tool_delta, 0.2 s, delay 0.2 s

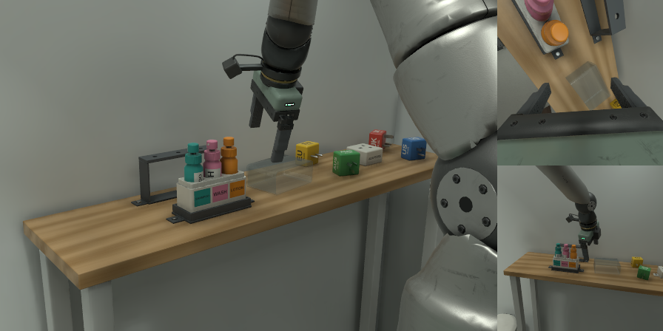R 34 225 961, -14 92 36, -35 -38 85, 100. Camera 343, 0 28 96, 100 -1 0

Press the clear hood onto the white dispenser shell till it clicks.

R470527547530483455500
